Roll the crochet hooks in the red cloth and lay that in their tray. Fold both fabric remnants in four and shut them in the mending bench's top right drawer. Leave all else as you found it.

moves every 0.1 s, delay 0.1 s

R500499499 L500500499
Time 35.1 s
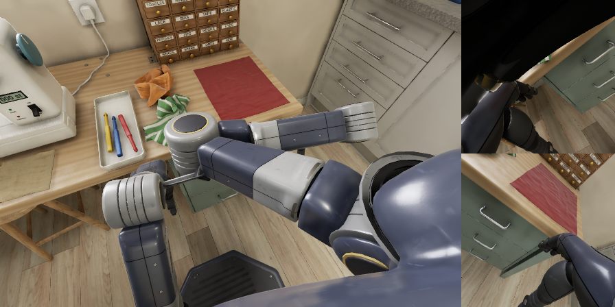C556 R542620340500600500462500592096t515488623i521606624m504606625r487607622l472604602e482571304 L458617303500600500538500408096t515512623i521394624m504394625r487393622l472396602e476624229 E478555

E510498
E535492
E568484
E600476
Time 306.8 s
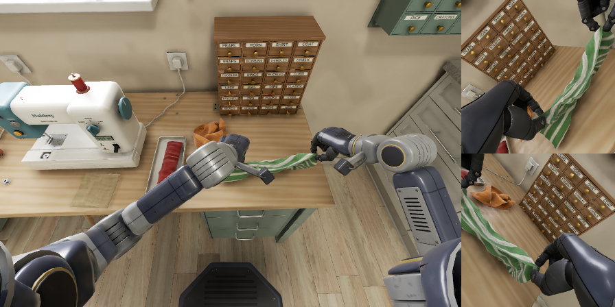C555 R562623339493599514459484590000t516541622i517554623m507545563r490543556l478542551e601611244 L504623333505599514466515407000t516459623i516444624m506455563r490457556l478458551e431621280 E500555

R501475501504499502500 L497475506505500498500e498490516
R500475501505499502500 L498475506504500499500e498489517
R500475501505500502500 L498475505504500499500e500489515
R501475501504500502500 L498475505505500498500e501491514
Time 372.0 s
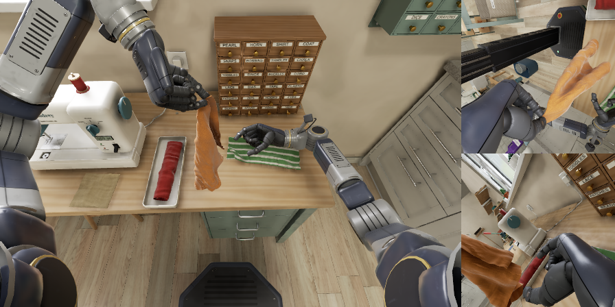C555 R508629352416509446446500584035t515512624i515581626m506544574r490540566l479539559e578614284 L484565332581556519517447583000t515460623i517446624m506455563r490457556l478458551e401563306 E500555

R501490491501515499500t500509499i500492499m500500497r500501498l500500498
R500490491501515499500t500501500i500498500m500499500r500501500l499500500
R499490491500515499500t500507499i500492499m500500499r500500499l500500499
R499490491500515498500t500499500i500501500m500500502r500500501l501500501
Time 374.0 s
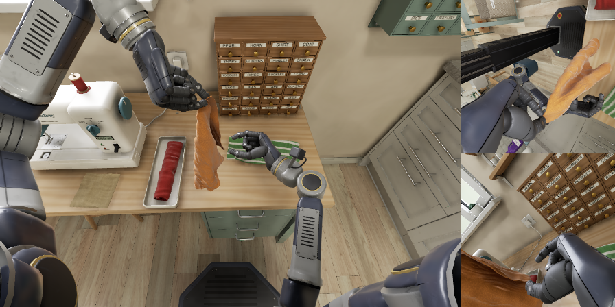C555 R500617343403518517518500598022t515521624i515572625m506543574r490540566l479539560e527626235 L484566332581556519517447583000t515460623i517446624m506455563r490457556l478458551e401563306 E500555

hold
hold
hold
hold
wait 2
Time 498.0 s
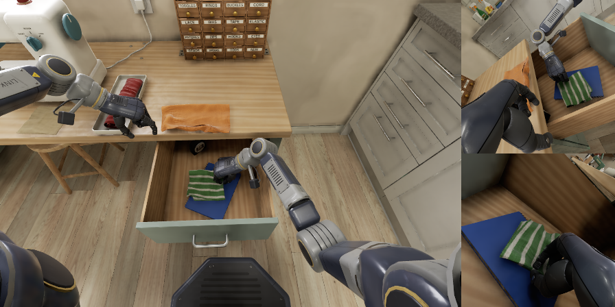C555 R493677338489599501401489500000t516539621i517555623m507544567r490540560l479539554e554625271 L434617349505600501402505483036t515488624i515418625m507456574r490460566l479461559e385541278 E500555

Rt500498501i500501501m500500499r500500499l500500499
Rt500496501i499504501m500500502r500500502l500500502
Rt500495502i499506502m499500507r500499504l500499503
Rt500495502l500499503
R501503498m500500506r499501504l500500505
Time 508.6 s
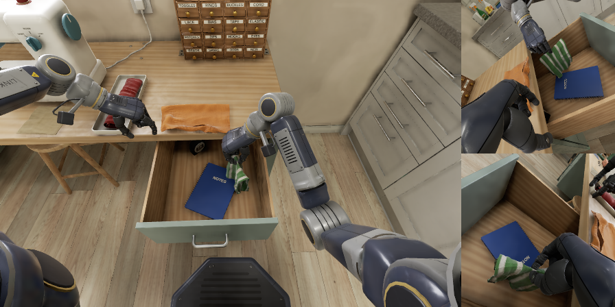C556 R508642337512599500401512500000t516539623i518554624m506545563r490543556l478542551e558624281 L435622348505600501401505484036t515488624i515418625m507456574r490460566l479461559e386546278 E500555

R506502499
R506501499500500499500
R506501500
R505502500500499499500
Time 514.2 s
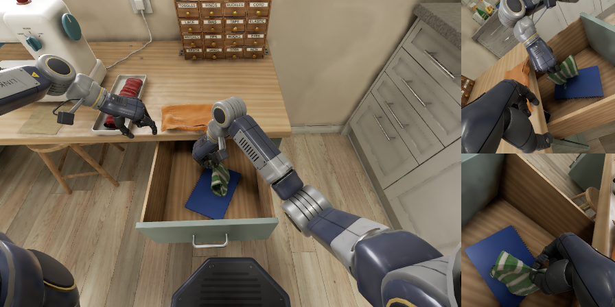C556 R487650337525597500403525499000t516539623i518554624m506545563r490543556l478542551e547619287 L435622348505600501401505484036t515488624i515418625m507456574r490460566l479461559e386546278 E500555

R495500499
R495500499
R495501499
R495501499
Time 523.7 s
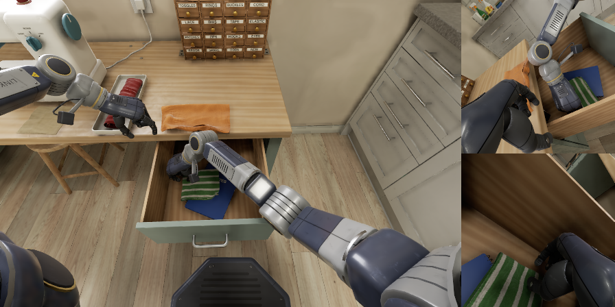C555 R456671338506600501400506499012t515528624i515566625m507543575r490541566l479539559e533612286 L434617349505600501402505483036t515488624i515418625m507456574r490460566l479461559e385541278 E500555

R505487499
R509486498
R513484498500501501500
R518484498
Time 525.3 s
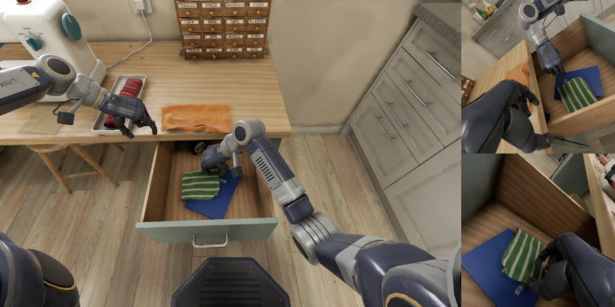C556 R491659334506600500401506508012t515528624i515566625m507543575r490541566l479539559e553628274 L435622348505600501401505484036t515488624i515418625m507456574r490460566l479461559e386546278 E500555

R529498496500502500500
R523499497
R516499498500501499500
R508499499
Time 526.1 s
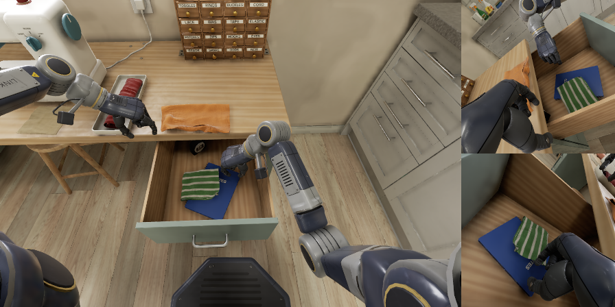C556 R506658333507600500401507511012t515528624i515566625m507543575r490541566l479539559e557631268 L435622348505600501401505484036t515488624i515418625m507456574r490460566l479461559e386546278 E500555

R503485499500503503500 L503496502
R504476499501505504500t501504499i501495499m500500499r500500499 L505494504500501500500
R506470497501506505500t500499500i500501500m499500500r500499500 L507492505
R509464496502508506500t500505499i500495499m500500499r500500499 L508491506500501500500e504502507
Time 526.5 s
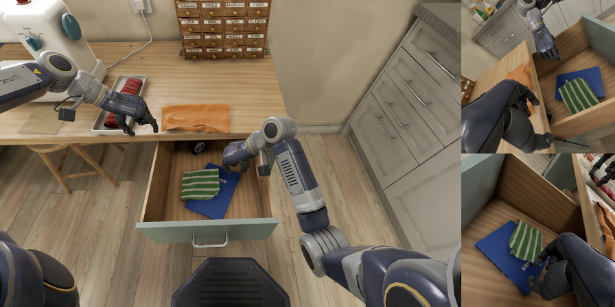C556 R507650333503600500401503517009t515530624i516564625m507543574r490540566l479539559e557631268 L436620350505600501401505484036t515488624i515418625m507456574r490460566l479461559e387546279 E500555

R512462495502509506500t500499501i500501501m500500501r500500501 L509491507500502501500e504506508
R514464495501509507500t500503499i500496499m500500499r500500499 L510492507500502501500e505505509
R515469494501509507500t500499501i500502501m500500501r500500501 L511493508t500501500i500499500
R516477493501509507500 L512494508500502500500
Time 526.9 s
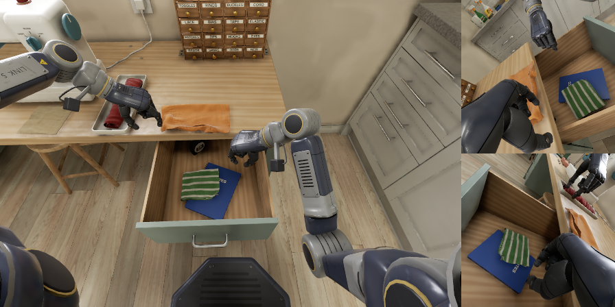C556 R511635331493600503405493529007t515531623i516562625m506543574r490540566l479539559e558631267 L440617353504600500401504487036t515488624i515418625m507456574r490460566l479461559e389547282 E500555

R517484492502509507500t500497501 L512494508500502501500
R521489491503509506500t500499500i499500500 L513495508
R525492489503510505500t500501500i500499500 L513496509501501501500t500501500
R531494487503510505500 L514497509501502501500
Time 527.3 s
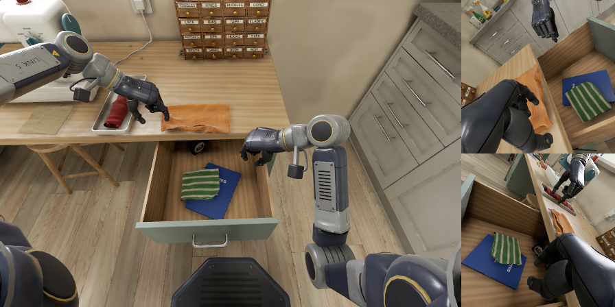C556 R519628328484598508411482542010t515529624i515564626m506543575r490540567l479539559e559633261 L445615357503600500401503489037t515489624i515418625m507456574r490460566l479461559e392546287 E500555

R535495486503510505500t500501500i500498500 L516497510i500499500
R538496485504510505500t500501500i500499500 L517497510500501501500
R540496484504510505500i500498500r500500499 L517497510500502501500t500501500
R541496482503510505500i500499500 L517497509
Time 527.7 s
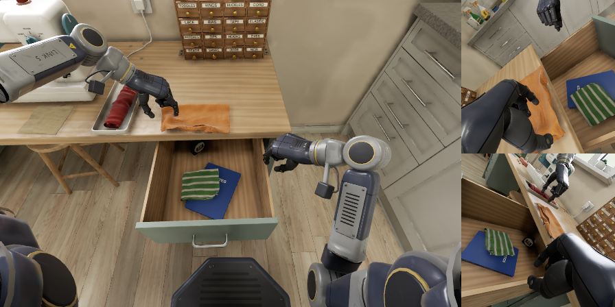C556 R534626322479596517420473554008t515531624i515563626m506543575r490540567l479539559e558635249 L452614362502600500400502491038t515489624i515417625m507456574r490460566l479461559e397546292 E500555

R539497481503510505500i500498500 L517497509500501500500i500499500
R536498479503510504500t500501500i500500499 L516498509500501501500
R531498480503509504500 L515498508500501501500
R519499488502505503500i500501500 L509499505
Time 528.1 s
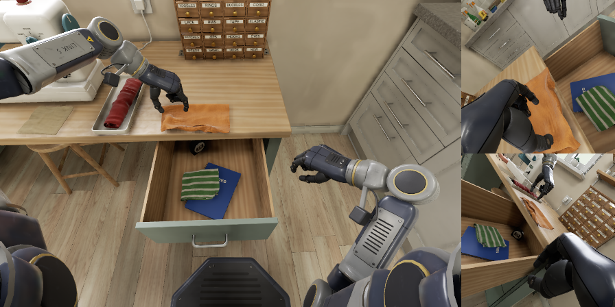C556 R550624314475593525432464564006t515531624i516561625m506543575r490540566l479539559e554636240 L459613366501600500400501493039t515490624i515416625m507456574r490460566l479461559e403547298 E500555

hold
hold
R503499495501502500500i500499500 L502499500500501500500
R511499487502506503500 L508499504
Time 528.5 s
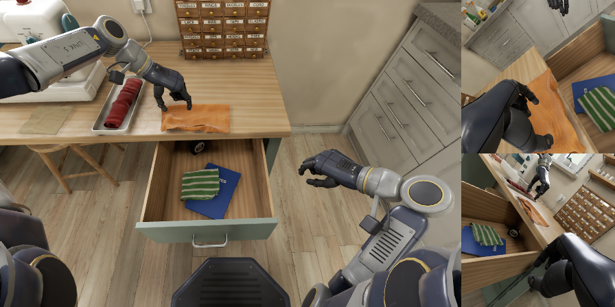C556 R553624313474593527435462565006t516532624i516562625m506543575r490540566l479539559e552636238 L460613368501600500400501494039t515490624i515416625m507456574r490460566l479461559e405547300 E500555

R515501480504509505500e479496481 L512499506501501500500
R513503477506510505500 L512499506501501501500
R509506475508510505500 L510500506
R507511474509509505500 L509502505500501500500
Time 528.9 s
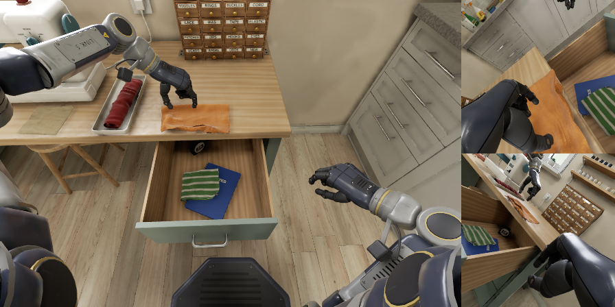C556 R559625305472588538447453570006t516532624i516561625m506543575r490540566l479539559e543634230 L464613370500600500400500495039t515490624i515416625m507456574r490460566l479461559e409548303 E500555

R507516473509509505500 L509504505
R506520471509509505500e457480487 L509505505
R505524469509509505500e459480497 L509506504
R503527469509509506500e466482501 L508506504
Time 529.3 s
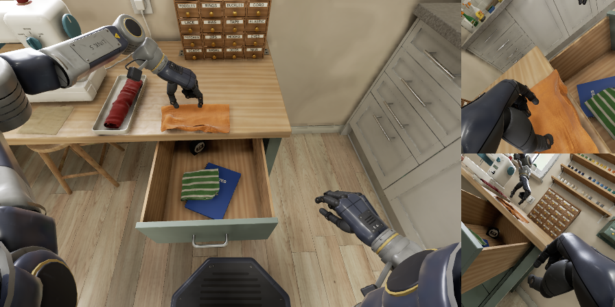C556 R562632293472579554461439569006t516532624i516561625m506543575r490540566l479539559e525626220 L468615373500600500400500496039t515490624i515416625m507456574r490460566l479461559e413550306 E500555

R502528470509508505500e477485498 L507506504500501500500
R502526472508507504500 L505506503
R501522476506506503500 L505506501
R501517482504504503500 L503504501
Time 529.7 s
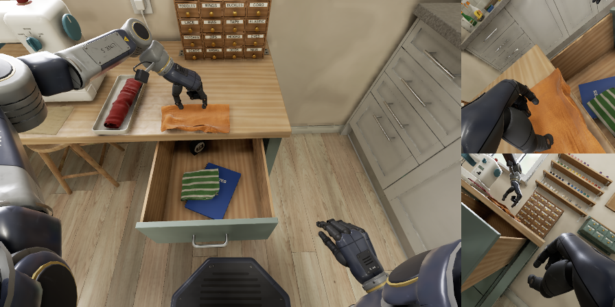C556 R563643281474570567474428565006t516532624i516561625m506543575r490540566l479539559e513619220 L471618375500600500400500497039t515490624i515416625m507456574r490460566l479461559e417553308 E500555

R500510488503502502500 L502502501
hold
R500501498
hold
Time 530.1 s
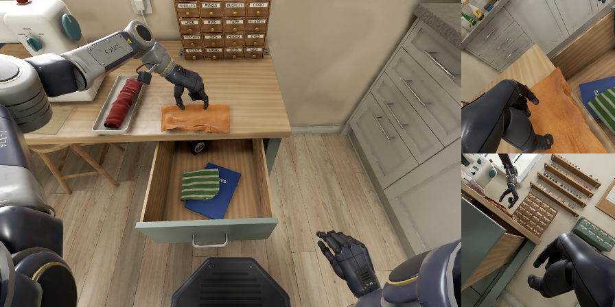C556 R563647277475566570478425562006t516532624i516561625m506543575r490540566l479539559e512619221 L472619375500600500400500497039t515490624i515416625m507456574r490460566l479461559e418554309 E500555

hold
L500501499
L500503499
L501505499
L501507499
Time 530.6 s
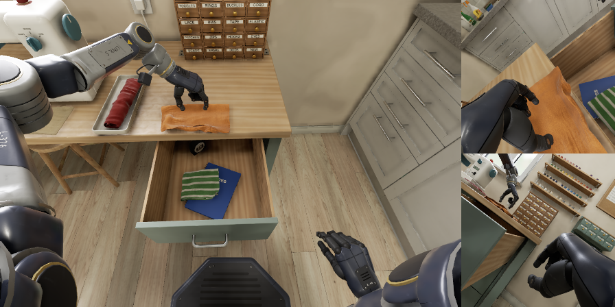C556 R563647277475567570477425563006t516532624i516561625m506543575r490540566l479539559e512619221 L472620375500600500400500497039t515490624i515416625m507456574r490460566l479461559e418554309 E500555

L501509499
L501509500
L501509500
L501508499
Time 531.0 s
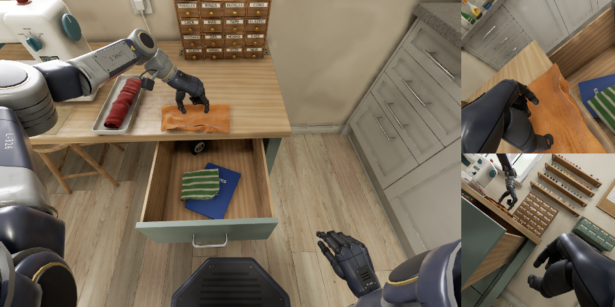C556 R563647277475567570477425563006t516532624i516561625m506543575r490540566l479539559e512619221 L472624376500600500400500497039t515490624i515416625m507456574r490460566l479461559e418556309 E500555

L501506499
L500503499
L500501499
hold
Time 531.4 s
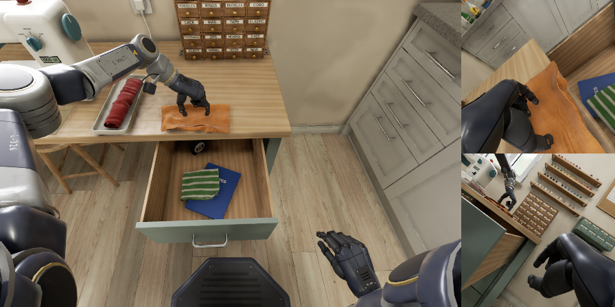C556 R563647277475567570477425563006t516532624i516561625m506543575r490540566l479539559e512619221 L472627376500600500400500497039t515490624i515416625m507456574r490460566l479461559e419558309 E500555

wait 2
L500501499
L500502499
L500502500
L501502500
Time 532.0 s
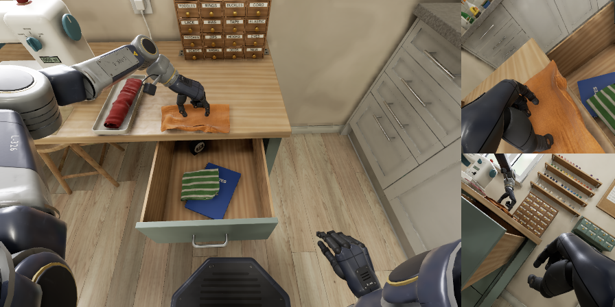C556 R563647277475567570477425563006t516532624i516561625m506543575r490540566l479539559e512619221 L472628376500600500400500497039t515490624i515416625m507456574r490460566l479461559e419558309 E500555

L501501499
hold
L500501499
L500502499
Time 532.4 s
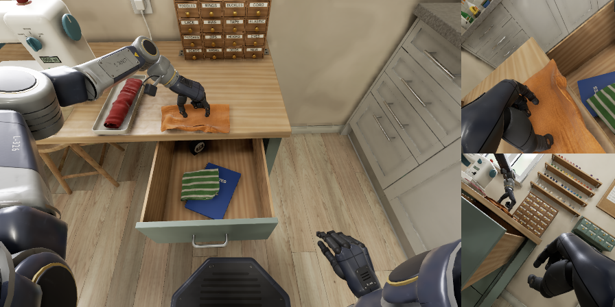C556 R563647277475567570477425563006t516532624i516561625m506543575r490540566l479539559e512619221 L472628376500600500400500497039t515490624i515416625m507456574r490460566l479461559e419559309 E500555

L500502499
L500502499t500501500
L500503499
hold
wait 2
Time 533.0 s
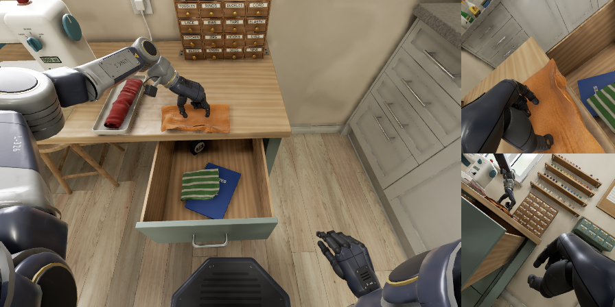C556 R563647278475567570477425563006t516532624i516561625m506543575r490540566l479539559e512619221 L472629376500600500400500497039t515490624i515416625m507456574r490460566l479461559e419559310 E500555

hold
Lt500497500i500504500
L500502499t501490500i501510500m500500498r500499498l500500499
Lt501484499i501516499m500500497r500500497l500500497
Lt501484498i501515498m500500497r500500497l501500497
L500503498t501488498i501511498m500500497r500500497
Lt500494500i500505500m500500497r500500497l501499498
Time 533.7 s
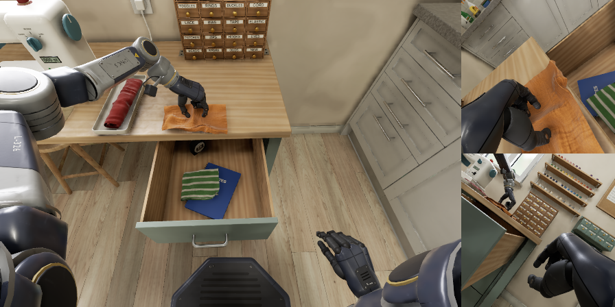C556 R563647278475567570477425563006t516532624i516561625m506543575r490540566l479539559e512619221 L472629376500600500400500497020t515478624i516430624m507456571r490460563l479461557e419559310 E500555

Lt500499501i500501501m500500497r500500497l500500498
L500502499i500499501m500500497r500500497l500500498
Lt500501500i500498500m500500499r500500499l500500499
Lt500505501i500494501m500500502r500500502l500500502
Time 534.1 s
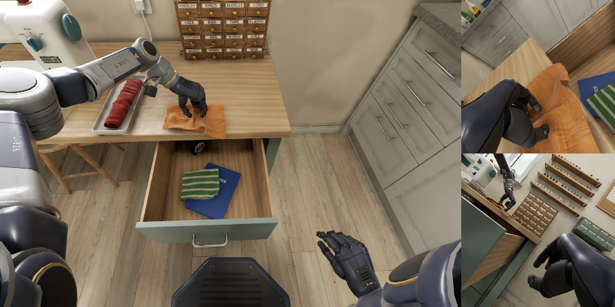C556 R563647278475567570477425563006t516532624i516561625m506543575r490540566l479539559e512619221 L472629376500600500400500497014t516473624i516434624m507456567r491460560l479461554e419559310 E500555

Lt499510501i499490501m500500506
Lt499511501i499489501m500500506r499499504l500500504
Lt500511501i499490501r499499504
Lt500509500i499492500l500500503
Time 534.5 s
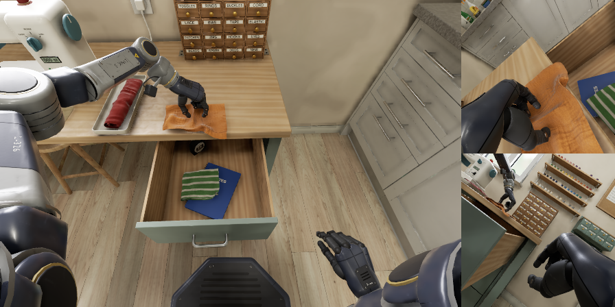C556 R563647278475567570477425563006t516532624i516561625m506543575r490540566l479539559e512619221 L472629376501600500400501497024t515480624i515425625m507456573r490460563l479461557e419559310 E500555

Lt501508500i500494500r500500502
Li500495500
Lt501500500i500499500
Lt501489500i501509500m500500499r500500499l501500499
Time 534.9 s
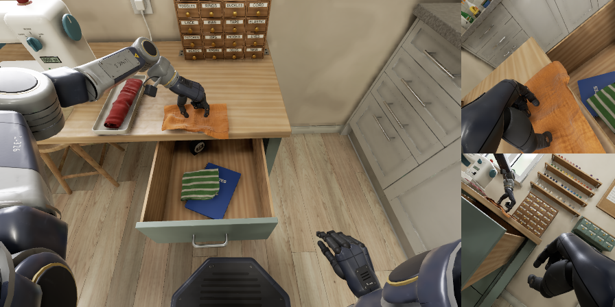C556 R563647278475567570477425563006t516532624i516561625m506543575r490540566l479539559e512619221 L472629376501600500400501497033t515486624i515420625m507456574r490459566l478461559e419559310 E500555

Lt501481498i501516498m500500497r500500497l501500497
Lt502477496i502521496
Lt502481496i502517496m500500497r500500497l501500497
Lt501492499i501507499m500500497r500500497l501500498
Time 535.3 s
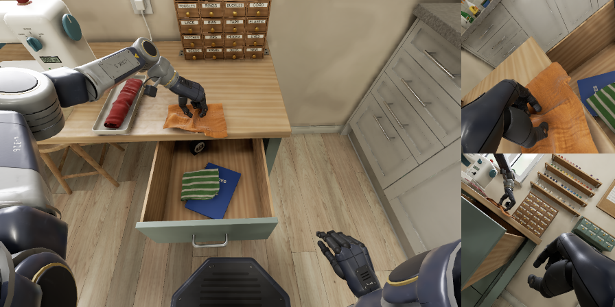C556 R563647278475567570477425563006t516532624i516561625m506543575r490540566l479539559e512619221 L472629376500600500400500497005t516467622i516438622m507456571r490459563l479461557e419559310 E500555

Lt500500501i500500501r500500498l500500499
L501501499t499508502i499494502m500500501r500500501l500500501
Lt498514503i498488503m499499503r500500504
Lt498515503i498487503m499499504r500500504l500500502
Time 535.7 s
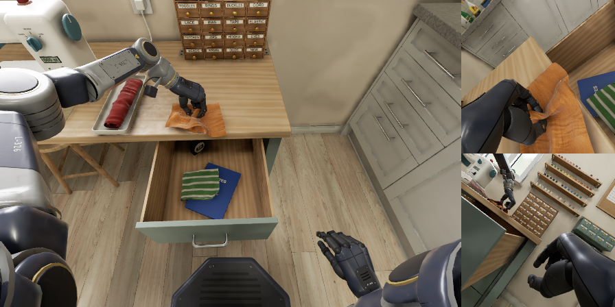C556 R563647277475567570477425563006t516532624i516561625m506543575r490540566l479539559e512619221 L472629376500600500400500497002t516465622i517440623m507456570r490460562l479461556e419560310 E500555

Lt499515503i498487503m500500502r500500502l500500502
Lt500512502i499490502m500500502r500500502
Lt500510501i499491501l500500502
L499503499500500501500t500508501m500500501
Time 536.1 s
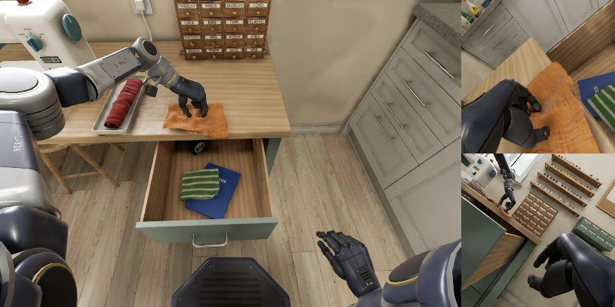C556 R563647278475567570477425563006t516532624i516561625m506543575r490540566l479539559e512619221 L472629376501600500400501497021t514478624i515429625m506456573r490460566l479461558e419559310 E500555

Li499494500m500501501
Lt501504500
L500503498t501494499i500503500
Lt502485497i502513498m500500498r500500498l501500498
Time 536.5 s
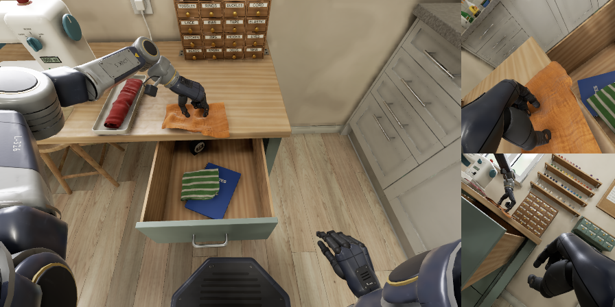C556 R563647278475567570477425563006t516532624i516561625m506543575r490540566l479539559e512619221 L472629376500600500400500497027t514482625i514424625m506457574r490460566l478461559e419559310 E500555

Lt502478495i503520496m500500497r500500497
Lt502480495i503520495m500500497l501500497
Lt501487497i501513497m500500497r500500497
L500501499m500500497r500500497l501500498
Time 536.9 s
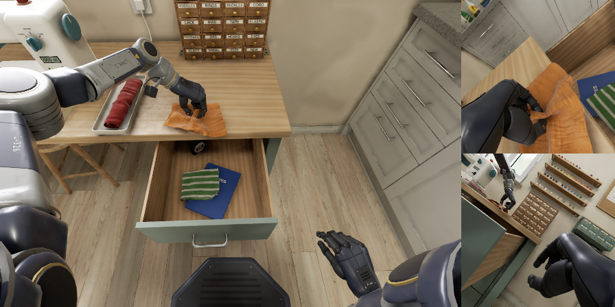C556 R563647277475567570477425563006t516532624i516561625m506543575r490540566l479539559e512619221 L472629376500600500400500497000t517461620i517443622m506457571r490460563l479461557e419559310 E500555

L500501499t500499501i500501501m500500497r500500497l500500498
Lt499501501i499499501m500500497r500500497l500500498
L500502500t499502501i499498501m500500497r500500497l500500498
L500503500t499503502i499497502m500500497r500499498l500499498
